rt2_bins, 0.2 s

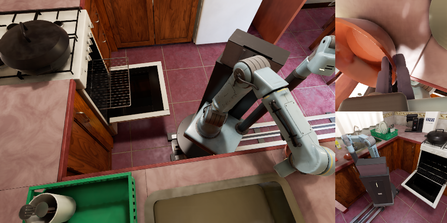R 189 336 944, -31 16 -94, 84 -42 -35, 7. Camera 588 20 1626, -39 -25 -89, -58 81 2

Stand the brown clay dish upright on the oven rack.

0 128 128 133 128 128 128 255
